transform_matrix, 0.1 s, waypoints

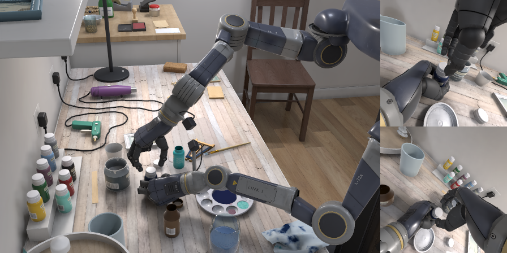R 657 -5 118, 0 0 -100, 99 14 0, 44, tips 15 17 124, 23 76 125, 6 76 125, -10 40 66, -21 39 60. L 670 -28 29, 43 -74 -53, -88 -46 -7, 0, tips 19 -39 121, 22 -50 122, 6 -51 122, -11 -44 55, -22 -42 51. Camera 693 847 768, -14 -84 -53, -99 16 2
right matrix: -0.137 0.991 -0.001 0.657 0.991 0.137 0.000 -0.005 0.000 -0.001 -1.000 0.118; gripper: 0.044; thumb: 0.015 0.017 0.124; index: 0.023 0.076 0.125; middle: 0.006 0.076 0.125; ring: -0.010 0.040 0.066; little: -0.021 0.039 0.060
left matrix: 0.189 -0.885 0.426 0.670 -0.498 -0.460 -0.735 -0.028 0.847 -0.073 -0.527 0.029; gripper: 0.000; thumb: 0.019 -0.039 0.121; index: 0.022 -0.050 0.122; middle: 0.006 -0.051 0.122; ring: -0.011 -0.044 0.055; little: -0.022 -0.042 0.051

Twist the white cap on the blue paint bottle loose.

right matrix: -0.136 0.991 0.001 0.658 0.991 0.136 0.011 -0.005 0.011 0.003 -1.000 0.112; middle: 0.006 0.077 0.125; ring: -0.010 0.041 0.066; little: -0.021 0.039 0.059
left matrix: 0.190 -0.885 0.425 0.670 -0.498 -0.460 -0.735 -0.027 0.846 -0.073 -0.528 0.029; thumb: 0.015 -0.078 0.096; index: 0.019 -0.035 0.115; middle: 0.004 -0.037 0.110; ring: -0.011 -0.044 0.057; little: -0.021 -0.042 0.051
